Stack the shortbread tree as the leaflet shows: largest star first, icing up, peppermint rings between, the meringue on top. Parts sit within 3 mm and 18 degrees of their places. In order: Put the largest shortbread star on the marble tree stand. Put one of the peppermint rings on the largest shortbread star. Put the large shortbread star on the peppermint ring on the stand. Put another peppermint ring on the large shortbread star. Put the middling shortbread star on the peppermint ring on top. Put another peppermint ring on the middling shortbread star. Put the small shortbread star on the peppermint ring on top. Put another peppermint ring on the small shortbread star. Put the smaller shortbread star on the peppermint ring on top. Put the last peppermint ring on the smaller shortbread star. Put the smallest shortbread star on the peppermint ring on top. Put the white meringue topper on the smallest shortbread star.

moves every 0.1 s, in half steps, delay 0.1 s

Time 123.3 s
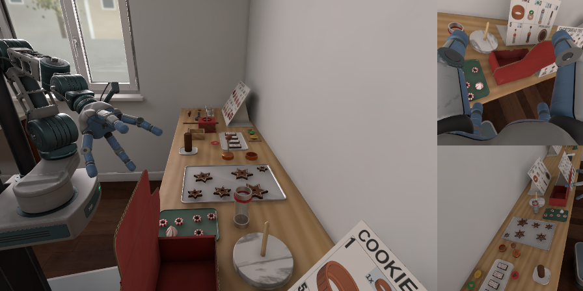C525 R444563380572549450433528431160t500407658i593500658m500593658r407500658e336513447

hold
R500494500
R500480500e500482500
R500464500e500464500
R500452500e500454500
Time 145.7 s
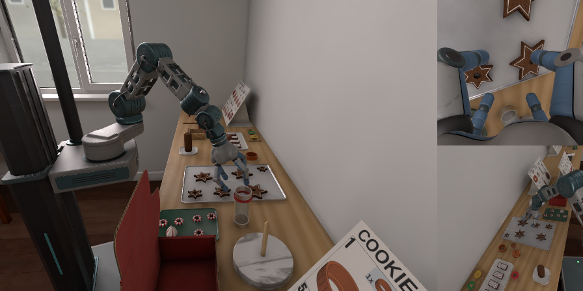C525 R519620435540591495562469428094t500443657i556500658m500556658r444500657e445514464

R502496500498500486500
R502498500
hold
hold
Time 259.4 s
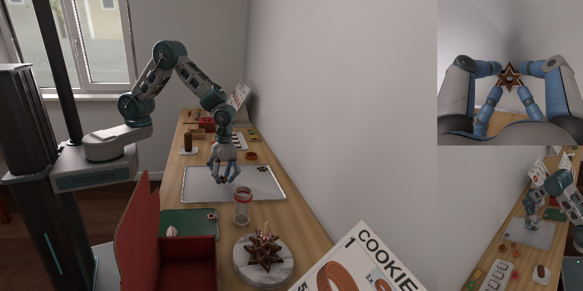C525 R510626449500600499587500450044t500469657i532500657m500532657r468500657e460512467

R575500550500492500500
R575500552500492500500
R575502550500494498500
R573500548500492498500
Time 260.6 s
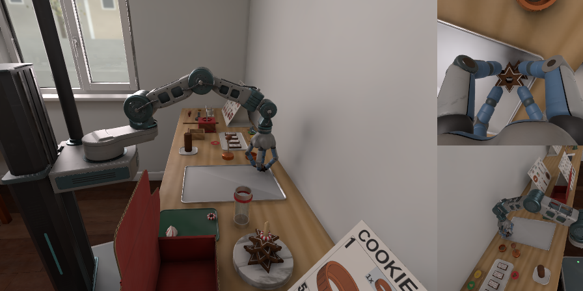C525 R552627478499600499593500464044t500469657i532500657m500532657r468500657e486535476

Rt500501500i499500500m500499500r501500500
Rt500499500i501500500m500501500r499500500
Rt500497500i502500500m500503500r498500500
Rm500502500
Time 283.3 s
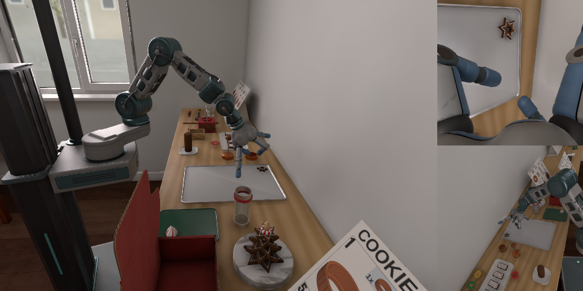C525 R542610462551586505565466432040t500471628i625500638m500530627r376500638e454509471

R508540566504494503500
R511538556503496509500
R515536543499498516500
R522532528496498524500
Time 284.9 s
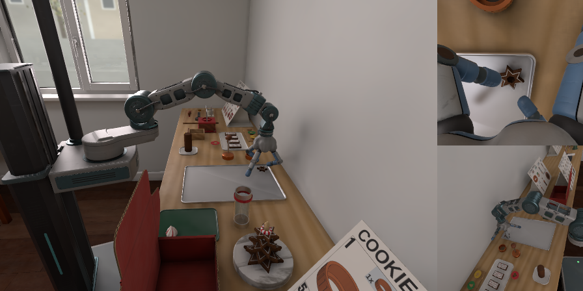C525 R554631479500600500576500435040t500471628i625500638m500529627r376500638e488538476

R502502500500490500500
R502506500500484500500
R500510500500480500500
R502516500500482500500
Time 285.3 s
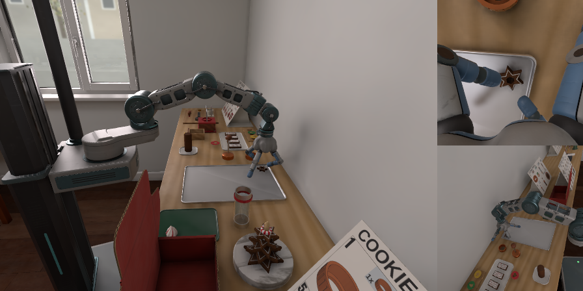C525 R555632479500600500581500442040t500471628i625500638m500529627r376500638e488538476

R500520500500486500500
R500522500
R500520500
R500516500
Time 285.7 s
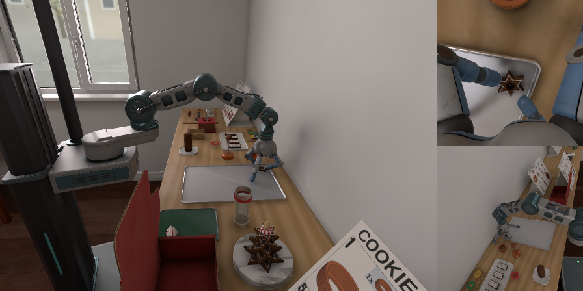C525 R555636479500600500586500449040t500471628i625500638m500529627r376500638e489540476

R500510500
R500506500
Rr502500502
hold
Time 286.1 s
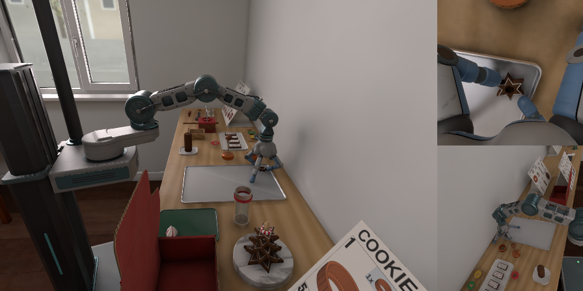C525 R555638479499600499586500449040t500471628i625500637m500529627r374500636e490542476

Rt500506500m500494500
Rt500512500m500488500r502500502
Rt500512499m500488500
Rt500501499i499500501m500499499
Rt500502497i497500503m500497496r504500504
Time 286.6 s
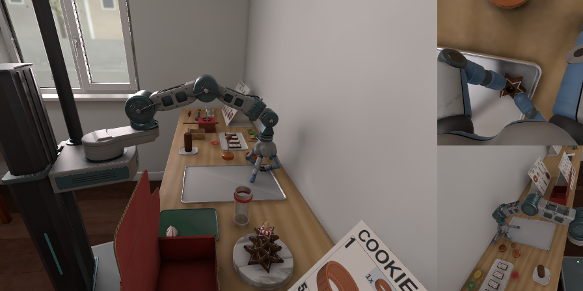C525 R555637479500600499586500449024t500479629i625500637m500522629r375500637e490542476

R500506500i493500506r507500507
Ri493500506m500496497
Ri493500506
Ri493500506r507500507
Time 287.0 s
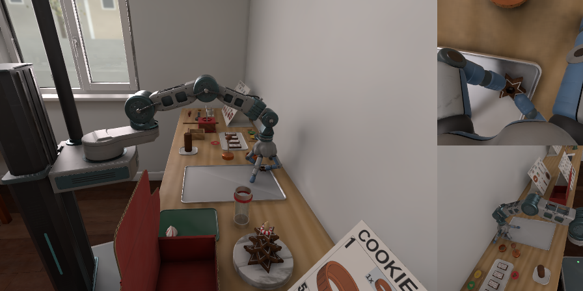C525 R555637479500600499586500449025t500479628i622500640m500523627r376500638e490542476

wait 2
R500500500
R498490500
R497476491i493500505r508500506
R495460479i493500505r508500506e487476492
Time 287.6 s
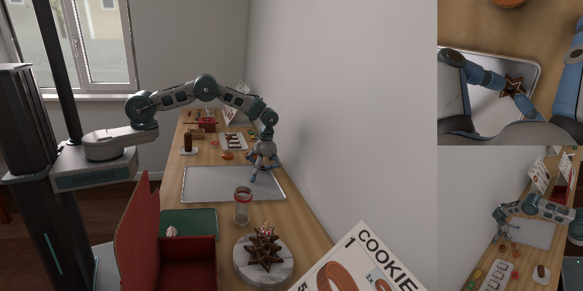C525 R555636479500600499586500449025t500479628i619500643m500523627r379500641e490541476

R493446456i493500505r507500505
R488442437500498500500i493500505r507500505
R487440419500498500500i493500504r507500505
R484440408500498500500i496500502r506500504
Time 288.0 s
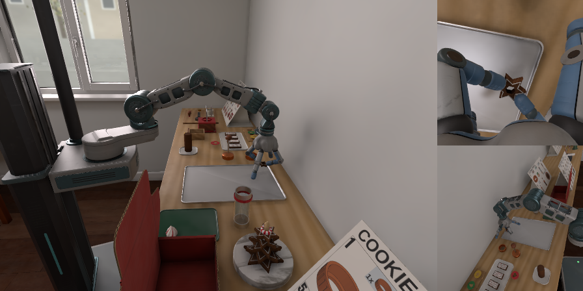C525 R553626471500600500586500449025t500479628i610500649m500523627r388500648e486533472

R483440404i497500502
R483442404500498502500i496500502
R485442406
R485442406500498502500
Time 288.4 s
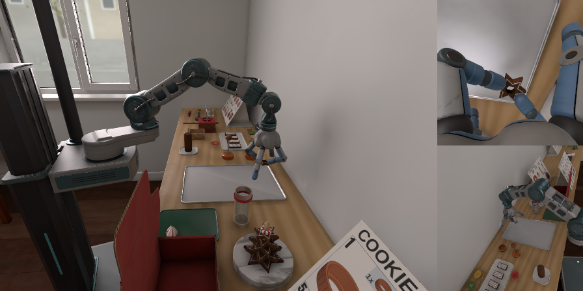C525 R550614452501600500587500451025t500479628i605500652m500523627r394500652e482525463

R483444406
R483450402500498500500
R484460398500498500500
R482470396e496500447
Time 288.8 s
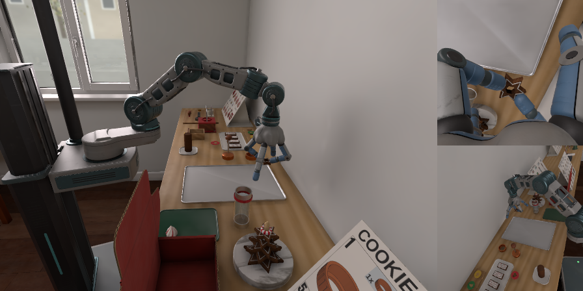C525 R546602432500600500588500452025t500479628i602500653m500523627r394500652e479519452

R482484396500498502500e498508447
R483496392
R481502390500496500500
R482504388
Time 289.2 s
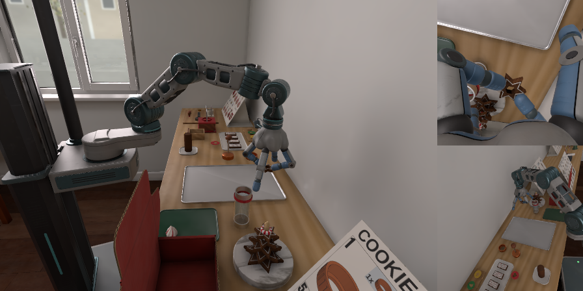C525 R542598409500600500588500453025t500479628i602500653m500523627r394500652e478520440

R481504390
R481504390498498500500
R481504390
R481502392500498500500
